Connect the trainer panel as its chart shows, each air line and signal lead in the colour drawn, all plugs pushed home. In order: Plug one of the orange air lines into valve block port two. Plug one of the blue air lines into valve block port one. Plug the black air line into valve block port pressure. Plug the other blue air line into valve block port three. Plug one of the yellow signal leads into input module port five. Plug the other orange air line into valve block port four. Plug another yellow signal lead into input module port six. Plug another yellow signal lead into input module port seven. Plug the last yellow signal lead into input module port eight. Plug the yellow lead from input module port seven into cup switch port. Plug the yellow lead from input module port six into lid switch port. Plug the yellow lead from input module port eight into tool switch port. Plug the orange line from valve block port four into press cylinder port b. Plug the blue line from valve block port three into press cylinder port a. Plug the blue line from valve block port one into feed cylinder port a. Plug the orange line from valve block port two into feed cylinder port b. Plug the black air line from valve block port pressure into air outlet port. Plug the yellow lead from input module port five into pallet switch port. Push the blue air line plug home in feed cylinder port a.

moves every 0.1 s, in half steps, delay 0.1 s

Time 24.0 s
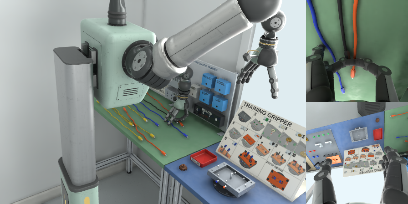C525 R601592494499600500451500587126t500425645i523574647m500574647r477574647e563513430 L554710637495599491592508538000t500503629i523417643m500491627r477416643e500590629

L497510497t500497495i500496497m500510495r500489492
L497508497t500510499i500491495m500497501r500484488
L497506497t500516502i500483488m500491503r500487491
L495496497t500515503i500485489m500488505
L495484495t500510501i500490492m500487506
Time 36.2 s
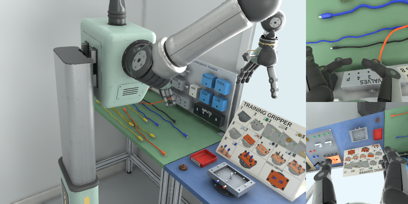C525 R601592494499600500451500587126t500425645i523574647m500574647r477574647e563513430 L531683650513599503474501597020t500520629i523398629m500482630r477398630e455578650

L531512430497554503500
L533512431497556503500
L533510431497554503500e563498487
L533510431497554503500e566498484
L534510433499554502500
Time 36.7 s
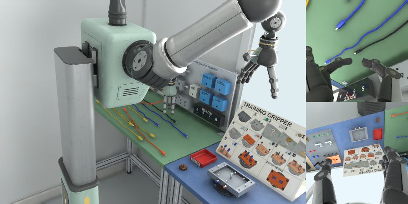C525 R601592494499600500451500587126t500425645i523574647m500574647r477574647e563514430 L540687631509599494526504596020t500520629i523397629m500482630r477398630e470579647

L534510433499556502500
L532510434499554504500
L533512431499554504500
L534514433501552502500
L531520436501548502500
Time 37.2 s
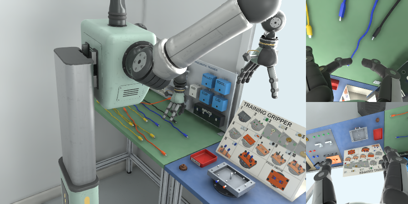C525 R601592494499600500451500587126t500425645i523574647m500574647r477574647e563514430 L551692611501600490574506567020t500520629i523397629m500482630r477398630e488580639

L528530441501536502500
L523540448501524502500
L515536465500514500500
L509524479500506500500
L501512489500502500500
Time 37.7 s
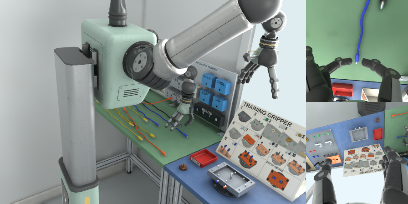C525 R601592494499600500451500587126t500425645i523574647m500574647r477574647e563514430 L556700600498600491584507553020t500520629i523397629m500482630r477398630e500586630

hold
L498498501
hold
L498500501
L499512498
L499526496500502500500
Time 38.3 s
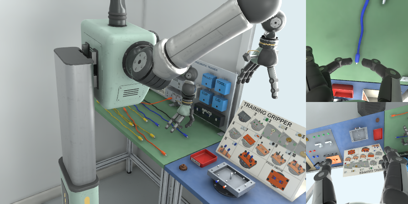C525 R601592494499600500451500587126t500425645i523574647m500574647r477574647e563514430 L556701600498600491584507553020t500520629i523397629m500482630r477398630e501587629

L499534496e512516482
L499534496
L499528498
L498522499
L498514501
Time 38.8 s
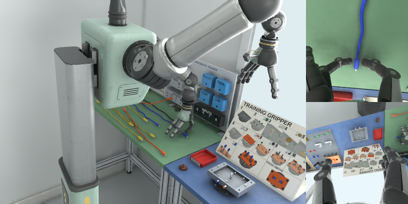C525 R601592494499600500451500587126t500425645i523574647m500574647r477574647e563514430 L557710599497600491585507552020t500520629i523397629m500482630r477398630e503592625

L498510501
L498508499
L496506499t500501502
Lt500502503
hold
Lt500501503m500501501
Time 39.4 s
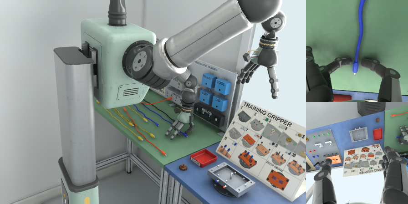C525 R601592494499600500451500587126t500425645i523574647m500574647r477574647e563514430 L557711599498600491585506553018t500518627i523397629m500482630r477398630e503592625

Lt500497502m500504500
Lm500505500
Lm500505500
Lt500498501m500505500
Lt500498502m500505501
Lm500505500
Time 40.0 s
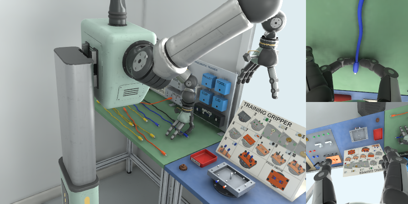C525 R601592494499600500451500587126t500425645i523574647m500574647r477574647e563514430 L557711600498600491585506553009t500515627i523397629m500488630r477398630e503592625

Lt500498501m500505500
Lt500499500i500500501m500504498
Lt500493497i500504503m500513492r500502501
Lt500487492i500506505m500522484r500505504
Lt500486492i500509507m500523483r500507506
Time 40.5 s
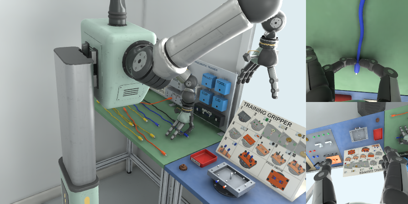C525 R601592494499600500451500587126t500425645i523574647m500574647r477574647e563514430 L557711599498600491585506553002t500513627i523404635m500493629r477404635e503593625

Lt500488494i500505504m500520486r500505504
Lt500487494i500504503m500520486r500503502
Lt500487493m500521485r500503502
Li500504503
L496502499t500489495i500503502m500518488r500503502
L496486499
L496470499t500490495i500502501m500516489r500502501
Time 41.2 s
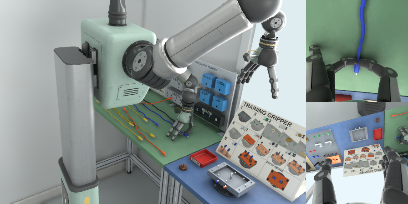C525 R601592494499600500451500587126t500425645i523574647m500574647r477574647e563514430 L557711599497600490585508553002t500512627i523408638m500493630r477410639e503592625

L498460499t500490495i500499499m500516489
L498460501t500491496i500498498m500515491r500502501
L498476501t500493497i500498498m500512493r500504502
L498490499r500505503
Li500497498m500513492r500505503
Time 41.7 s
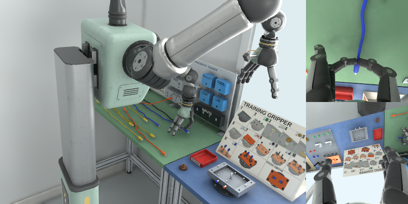C525 R601592494499600500451500587126t500425645i523574647m500574647r477574647e563514430 L557703599498600491585507552001t500512628i523415642m500493631r477414642e502588628

Lr500505502
L497498503
L493492514
L489484528500496500500t500492496r500503501
L479474553499492498500
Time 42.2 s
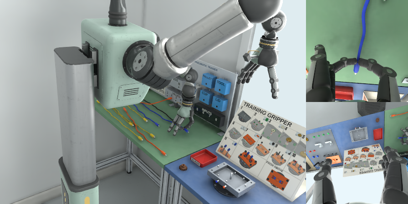C525 R601592494499600500451500587126t500425645i523574647m500574647r477574647e563514430 L556702601498600491585507553001t500512628i523414642m500493631r477420644e500586630

L472466574499490498500
L465464586500484500500
L460468589500480500500
L458472592500476500500e445476533
L456476590500472500500e446478529
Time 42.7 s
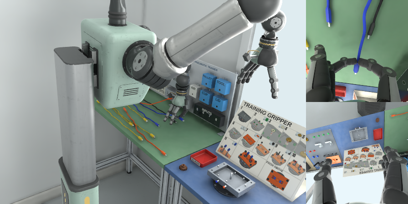C525 R601592494499600500451500587126t500425645i523574647m500574647r477574647e563514430 L548694623500600491576506565001t500512629i523414642m500493631r477422645e485580641

L455478587502470499500
L454478585502468499500
L458482575501462498500
L460486567501456498500
L460488558502452499500
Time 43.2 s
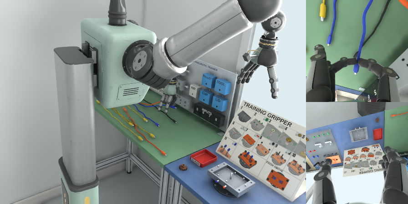C525 R601592494499600500451500587126t500425645i523574647m500574647r477574647e563513430 L536688646504600492551505586001t500512629i523414642m500493631r477422645e468577647

L462490552504450499500
L461492550504450499500t500492495m500515490
L462490552502450499500t500490494m500517488
L464490553502448499500i500498498m500516489r500501501
L466492552504448499500t500492496m500513492
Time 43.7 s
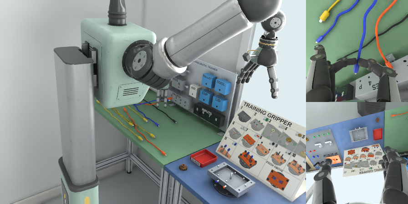C525 R601592494499600500451500587126t500425645i523574647m500574647r477574647e563513430 L526686662508600497505503600001t500512629i523414642m500493631r477422645e456577650

L471496553504450499500t500492495m500515490e484498502
L477498552502450499500t500490494m500517488
L483500552502450499500t500488493i500495497m500520486
L488506549502454499500t500487492m500522484
L498516540502464499500t500485490m500524481
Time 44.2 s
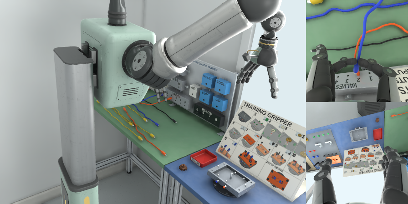C525 R601592494499600500451500587126t500425645i523574647m500574647r477574647e563514430 L520686677508600503458501591001t500511629i523415643m500493631r477423646e453578650

L508526531504472499500m500523482
L516534523502478501500t500487492m500521485
L519534518502482501500t500491495i500501500m500516490r500502501
L517526510502488499500t500492495m500514491r500501500
L509516504502494499500
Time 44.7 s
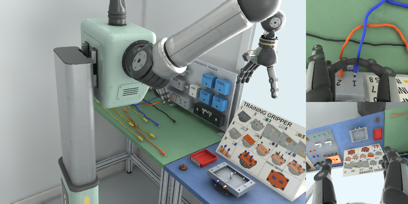C525 R601592494499600500451500587126t500425645i523574647m500574647r477574647e563513430 L523695685507600506438500578001t500511629i523414642m500493632r477424646e463585648

L504504501502498499500t500492495i500497498r500499499
hold
hold
hold
hold
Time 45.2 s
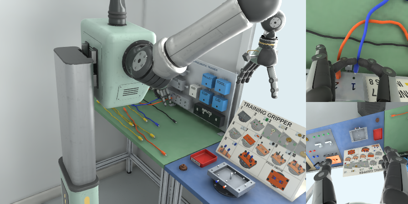C525 R601592494499600500451500587126t500425645i523574647m500574647r477574647e563513430 L524696685507600507436499577001t500511629i523416643m500493632r477423645e464585647

hold
hold
L499498496
hold
hold
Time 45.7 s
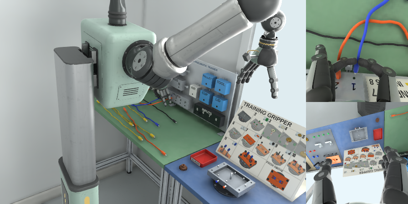C525 R601592494499600500451500587126t500425645i523574647m500574647r477574647e563513430 L524696685507600507436499577001t500511629i523416643m500493632r477423645e464585647

L506492500
L511488503
L512490505
L510496508
L510500508
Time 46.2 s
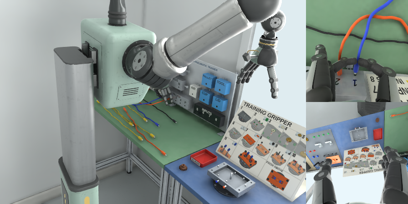C525 R601592494499600500451500587126t500425645i523574647m500574647r477574647e563514430 L527695687507600507436499577001t500511629i523415643m500493632r477423645e467586646

L509502504
L505498503
L505492503
L507490502501502498500t500491495i500496497m500516490r500499500
L509490502503504495500t500489494m500518488
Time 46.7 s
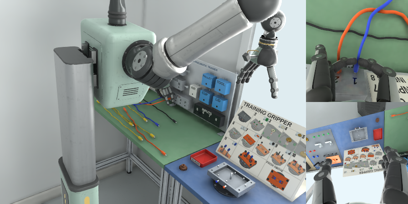C525 R601592494499600500451500587126t500425645i523574647m500574647r477574647e563513430 L528695688507600507437499577001t500512629i523415643m500493632r477423645e470586646

L509490502503504495500t500488492m500520485
Lt500486491m500523483
Lt500484489m500525480
Lt500483488m500527478
hold
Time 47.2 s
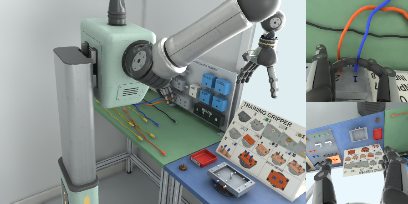C525 R601592494499600500451500587126t500425645i523574647m500574647r477574647e563513430 L529694688509599507438500578001t500512630i523416643m500493632r477422645e469586646

hold
L509492502503504495500t500482487
L513492503504508493500
L516490504504506493500
L518490506
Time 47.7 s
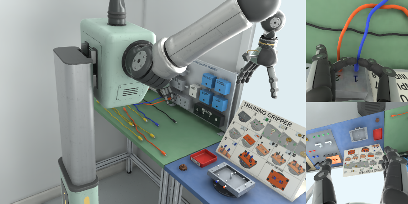C525 R600591494499600500451500587126t500425645i523574647m500574647r477574647e563514430 L529694689511599509440500580001t500512630i523416643m500493632r477422645e467585647

L520490505
L520490505
L520492507
hold
L520492505
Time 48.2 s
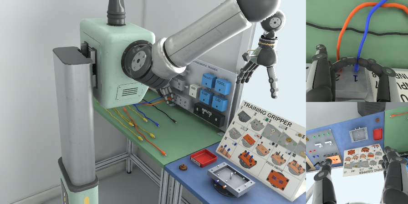C525 R601592494499600500451500587126t500425645i523574647m500574647r477574647e563513430 L530694689512599509441500580001t500511630i523416643m500493632r477422645e468586646

hold
hold
hold
L511492501t500484488i500495497m500525479r500499499
L509492502t500492494i500489492m500513488r500490495
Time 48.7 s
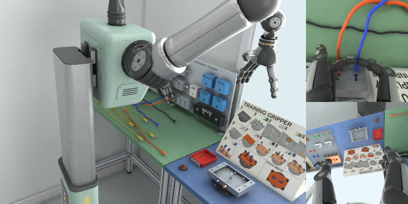C525 R600592494499600500451500587126t500425645i523574647m500574647r477574647e563513430 L530695689512599509441500580001t500511630i523416643m500493632r477422645e468586646

L506492498t500503498i500484488m500497496r500483490
L501490496t500508500i500487491m500489498r500484490
L496476493t500509501m500488499r500487491
L489462489500502500500t500508501i500495496r500490493
L482454478500506500500t500504500i500494495m500496501r500493495e472468512
